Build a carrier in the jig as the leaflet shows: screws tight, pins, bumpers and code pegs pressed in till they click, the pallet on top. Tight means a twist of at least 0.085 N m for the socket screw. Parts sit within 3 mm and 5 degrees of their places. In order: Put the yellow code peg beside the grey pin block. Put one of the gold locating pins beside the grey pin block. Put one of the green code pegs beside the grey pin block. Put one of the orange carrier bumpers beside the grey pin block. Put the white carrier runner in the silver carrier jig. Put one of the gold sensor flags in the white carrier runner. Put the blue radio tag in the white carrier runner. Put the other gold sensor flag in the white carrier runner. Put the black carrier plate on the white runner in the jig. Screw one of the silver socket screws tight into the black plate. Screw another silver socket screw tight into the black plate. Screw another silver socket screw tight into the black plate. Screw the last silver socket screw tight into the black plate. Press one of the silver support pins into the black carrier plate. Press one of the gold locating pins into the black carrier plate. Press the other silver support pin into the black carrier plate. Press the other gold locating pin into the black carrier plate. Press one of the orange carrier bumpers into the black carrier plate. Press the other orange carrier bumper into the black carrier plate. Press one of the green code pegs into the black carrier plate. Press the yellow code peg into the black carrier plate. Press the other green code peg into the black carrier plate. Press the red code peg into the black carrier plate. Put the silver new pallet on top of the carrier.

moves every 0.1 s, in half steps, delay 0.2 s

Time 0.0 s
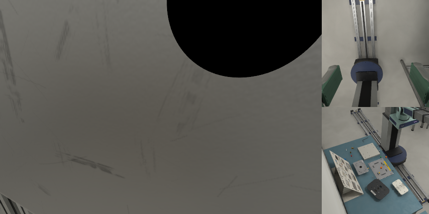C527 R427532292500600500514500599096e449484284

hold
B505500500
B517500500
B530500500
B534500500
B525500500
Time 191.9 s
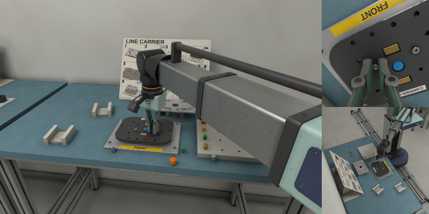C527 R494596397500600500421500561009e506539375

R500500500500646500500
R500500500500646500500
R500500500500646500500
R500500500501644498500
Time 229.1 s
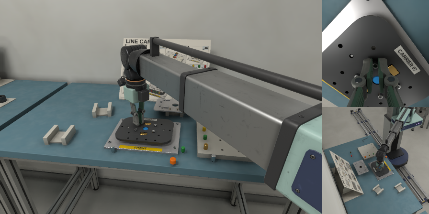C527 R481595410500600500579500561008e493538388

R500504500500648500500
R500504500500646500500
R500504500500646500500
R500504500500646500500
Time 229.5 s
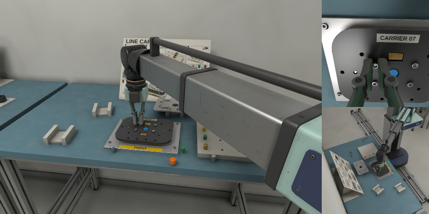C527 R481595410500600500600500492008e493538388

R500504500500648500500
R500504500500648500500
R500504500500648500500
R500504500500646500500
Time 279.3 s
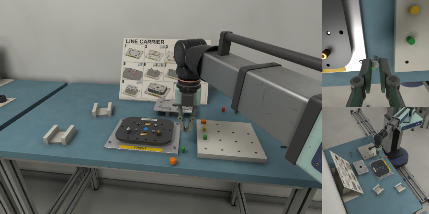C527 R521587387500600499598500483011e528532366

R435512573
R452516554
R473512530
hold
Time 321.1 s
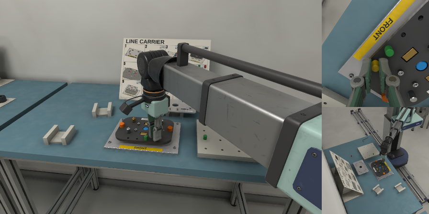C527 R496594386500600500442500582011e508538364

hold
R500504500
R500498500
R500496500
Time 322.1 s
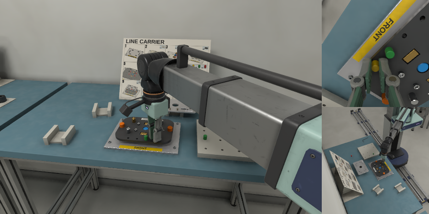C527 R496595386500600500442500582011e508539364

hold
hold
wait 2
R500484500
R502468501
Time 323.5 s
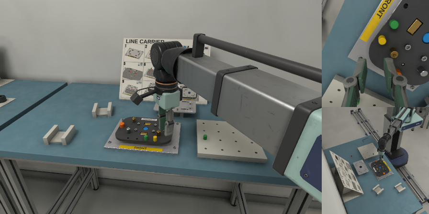C527 R507589387499600500457500591026e516533364

R618504512501568498500
R608506512499562497504
R585512509499550497500
R562514506500538500500
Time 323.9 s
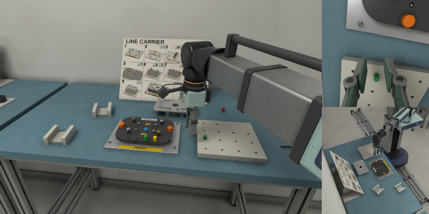C527 R527589389499600500496500600026e534533365

R535512504500522500497
hold
hold
hold
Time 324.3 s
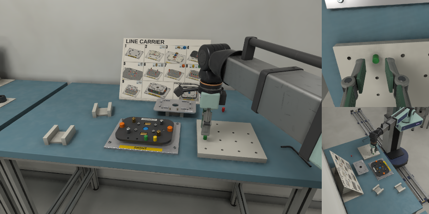C527 R537591390499600500516500599030e544535366

hold
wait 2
R501514498
R501528498
R501538498
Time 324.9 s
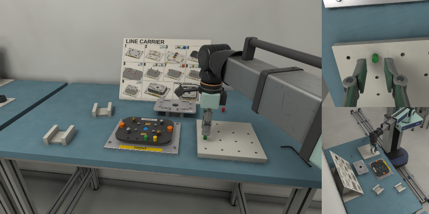C527 R537591390500600500517500599027e544535366

R500536500
R500524500
hold
hold
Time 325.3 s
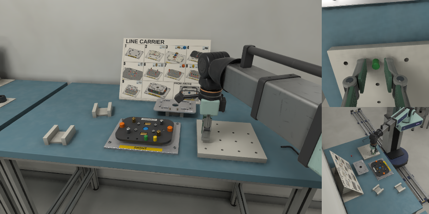C527 R537597390500600500517500599027e544539366

hold
R500500500500500500473
hold
hold
hold
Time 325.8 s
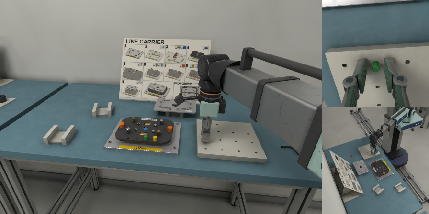C527 R537598390500600500517500599027e544540366

hold
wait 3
R500480500
R496460500
R475442498
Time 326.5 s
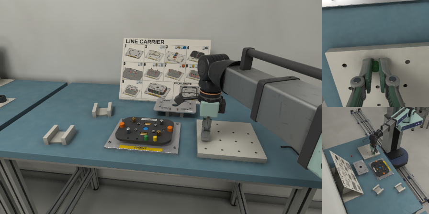C527 R537598390500600500517500599010e544540366

R447438498
R410450497
R382466497
R365482496
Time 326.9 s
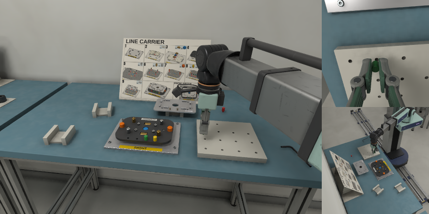C527 R534590390500600500517500599010e542534366

R357492495
R355498494
R355502494
R362510495
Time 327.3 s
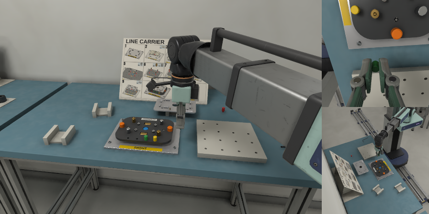C527 R516585389500600500517500599010e523530366

R372516495
R402526496
R434532498
R466526499
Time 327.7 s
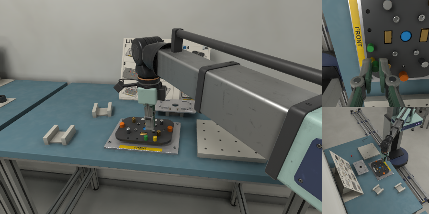C527 R490586388500600500517500599010e503531367

R485514500
hold
hold
hold
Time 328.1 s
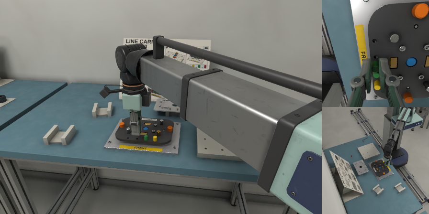C527 R482590388500600500517500599010e495534367

R500510500
R500520500501502498500
R500526500
R500526500
R500524500
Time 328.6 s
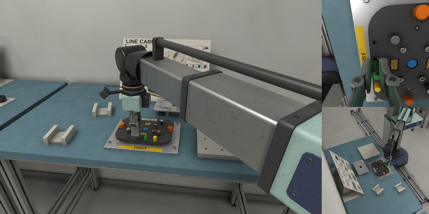C527 R481592388500600500517500598010e495536367

R500524500
R500522500
hold
hold
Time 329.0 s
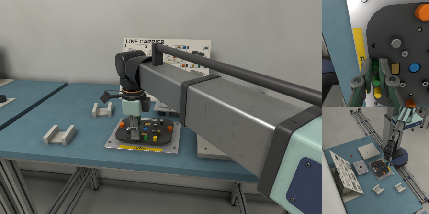C527 R481595388500600501518499598010e495538367

R500504500
R500498500
R500496500
hold
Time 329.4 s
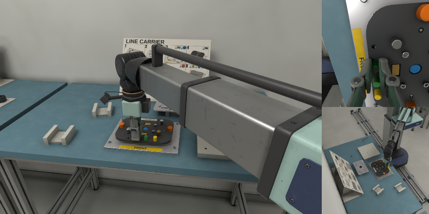C527 R481596388500600501518499598010e495539367

hold
R500498500500500500515
R500500500500500500511
R500502500
hold
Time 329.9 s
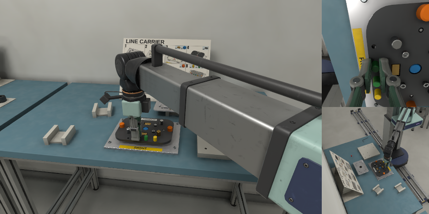C527 R481595388500600500518500598018e495539367

hold
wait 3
R502482501
R508464506
R529452519500502500500
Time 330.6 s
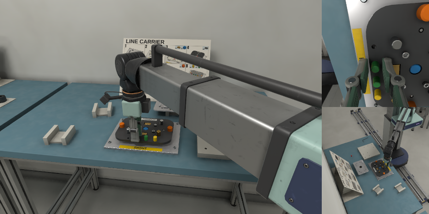C527 R481596388500600500518500598022e495539367

R555452536500504500500
R584466554500506500500
R604478567500508500505
R615490573500510500500
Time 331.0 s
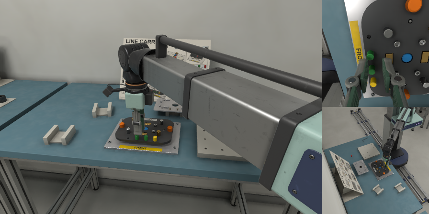C527 R485589390500600500519500598022e498533369

R618494575500510500500
R619498578500510500500
R619500578500510500500
R619500578500510500500
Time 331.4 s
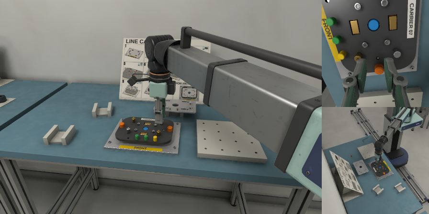C527 R500587400500600500523500597027e513531379

R620500576500510500500
R620500576501510498500
R620500576501510498500
R618500577501510498500
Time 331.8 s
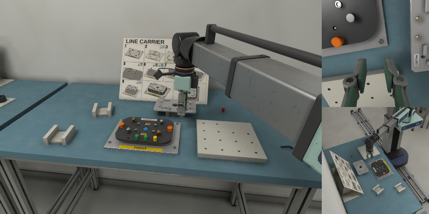C527 R520586413500600500529500596027e531531391

R618500577500510500500
R619500578500510500500
R620504576500510500500
R614514571501510498500
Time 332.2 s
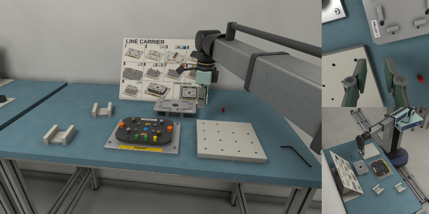C527 R543586428500600500535500594027e548531403

R601524564501510498500
R575536548
R550540531501506498500
R524532516
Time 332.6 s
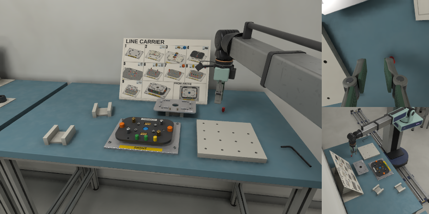C527 R562588440500600500540500592027e564532415

R508516506
hold
hold
R500514500
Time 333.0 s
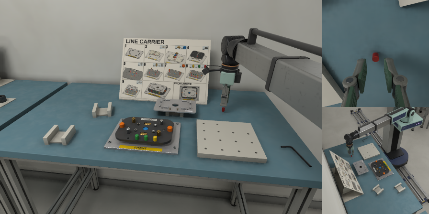C527 R568594444500600500543500590027e569537419

R500528500
R500538500501500503500
R500538500
R500526500
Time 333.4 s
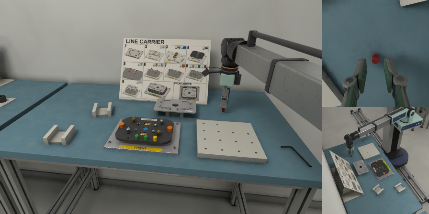C527 R568595444501600500543500590027e569538419

hold
hold
hold
R500500500500500500473
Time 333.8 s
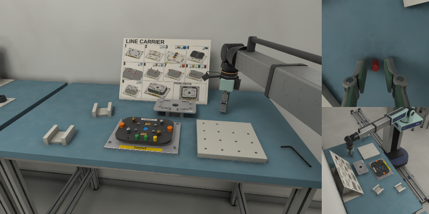C527 R568600444500600500543500590027e570543419

hold
hold
hold
hold
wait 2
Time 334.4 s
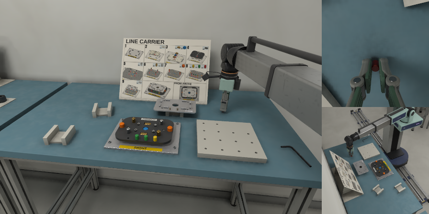C527 R568600444500600500543500590011e570543419

hold
R498482499
R494460498
R481436488500502500500
R462426478498504499500
R434434460498506499500
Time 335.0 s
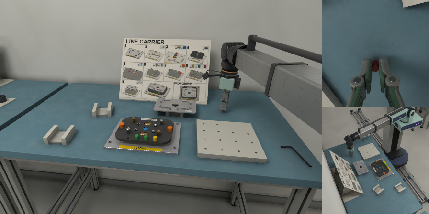C527 R568598444500600500543500590011e570541419

R409448447500508500500
R392470436500508500500
R383486432500510500500
R381496431500510500500
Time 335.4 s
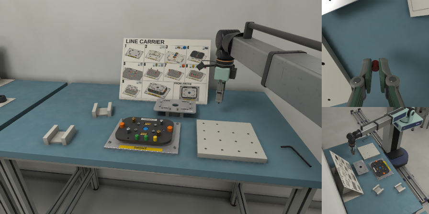C527 R559587439500600500545500589011e562531414

R381500431500510500500
R382500430500508500500
R382500430499508502500
R382500430499508502500
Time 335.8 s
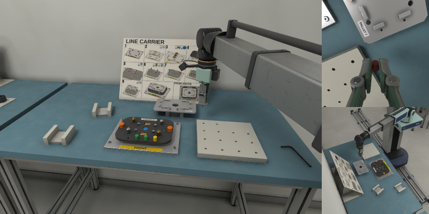C527 R542585429500600500550499587011e544529403

R381500431499508502500
R381500431500508500500
R381500431500510500500
R381500431500510500500
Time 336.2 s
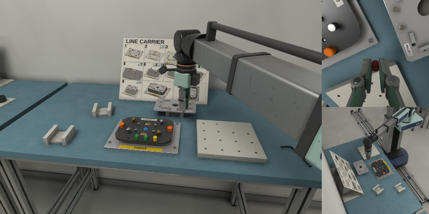C527 R520585416500600501554500584011e528529392

R381500431499510502500
R381502431499508502500
R384504430499508502500
R389510434500508500500
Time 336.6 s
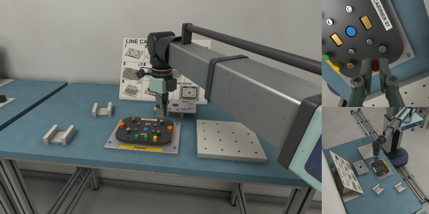C527 R500585404500600501559499581011e510529381

R399516441500508500500
R421526454
R448530470499504502500
R472524484
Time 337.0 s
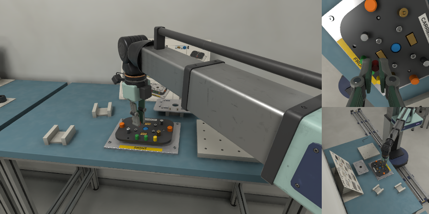C527 R481586393501600501563499578011e494531371

R490514494499502502500
hold
hold
R500500500
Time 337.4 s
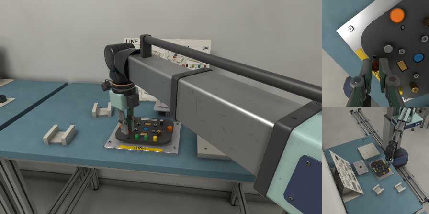C527 R474590389500600501564500577011e488534368

hold
R500506500
R499514502
R499522502
R499526502
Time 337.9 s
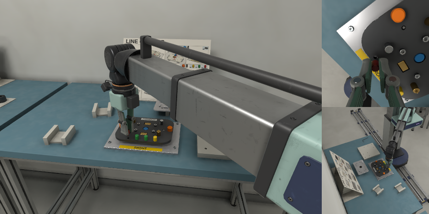C527 R474591389500600500564500577011e488534368

R500524500
R500524500
R500522500
R498520499
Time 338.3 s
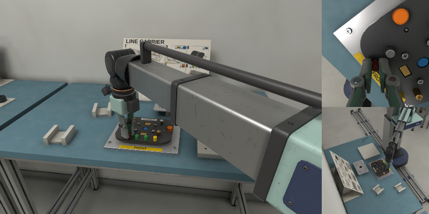C527 R474594389500600500564500577011e488538368

hold
hold
R500504500498500499500
R500498500
R500496500
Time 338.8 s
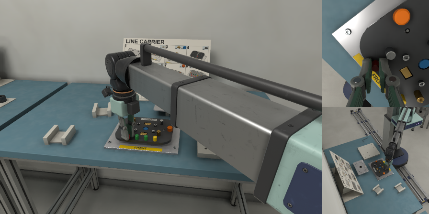C527 R474595389500600501564500577011e488539368

hold
hold
R500498500500500500514
R500500500500500500511
hold
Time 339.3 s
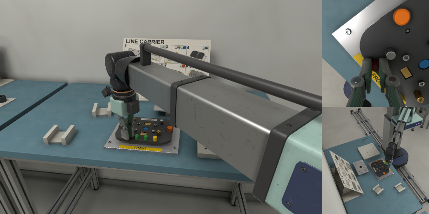C527 R474595389500600500564500577011e488539368

hold
hold
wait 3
R507482499
R518466499
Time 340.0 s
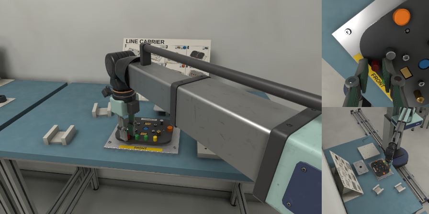C527 R474595389500600500564500577022e488539369

R524454504
R529454514500498500505
R539466538500490500500
R554478563500480500511
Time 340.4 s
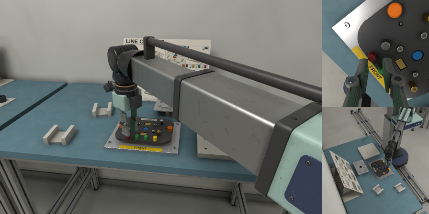C527 R477590389500600500564500577022e490535368

R571488586500472500500
R580494600500466500506
R586496607500464500500
R589498610501462498506
